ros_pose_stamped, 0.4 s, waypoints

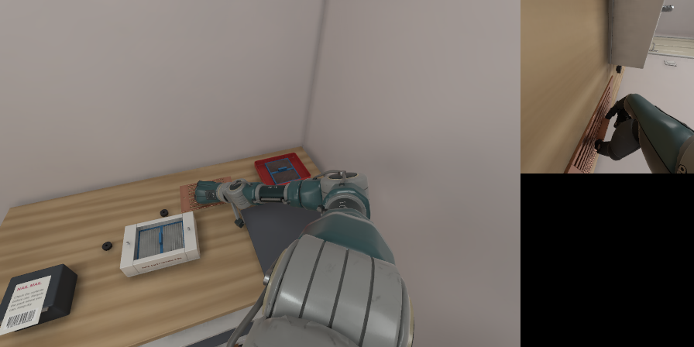R 526 -536 17, 54 -62 -57, 75 66 0, 27, tips 15 18 125, 15 76 126, 7 44 74, -10 40 66, -21 39 59. Base. Head -64 44. Camera 87 -80 692, 31 -65 -69, -90 -43 0
pose: {position: {x: 0.5258, y: -0.5363, z: 0.0174}, orientation: {x: 0.366, y: 0.807, z: -0.191, w: 0.423}}
gripper: {position: 0.0266}
thumb: {thumb_x: 0.0151, thumb_y: 0.0181, thumb_z: 0.1247}
index: {index_x: 0.0151, index_y: 0.0755, index_z: 0.1255}
middle: {middle_x: 0.0066, middle_y: 0.0439, middle_z: 0.0740}
ring: {ring_x: -0.0096, ring_y: 0.0400, ring_z: 0.0657}
little: {little_x: -0.0210, little_y: 0.0389, little_z: 0.0592}
base: {forward: 0.0000, left: 0.0000, turn_left: 0.000}
head: {pan: -1.125, tilt: 0.764}

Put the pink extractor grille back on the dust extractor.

pose: {position: {x: 0.5262, y: -0.5364, z: 0.0247}, orientation: {x: 0.366, y: 0.807, z: -0.191, w: 0.423}}
gripper: {position: 0.0099}
thumb: {thumb_x: 0.0160, thumb_y: 0.0347, thumb_z: 0.1215}
index: {index_x: 0.0170, index_y: 0.0574, index_z: 0.1215}
middle: {middle_x: 0.0066, middle_y: 0.0439, middle_z: 0.0693}
ring: {ring_x: -0.0096, ring_y: 0.0400, ring_z: 0.0614}
little: {little_x: -0.0201, little_y: 0.0394, little_z: 0.0553}
base: {forward: 0.0001, left: 0.0000, turn_left: 0.001}
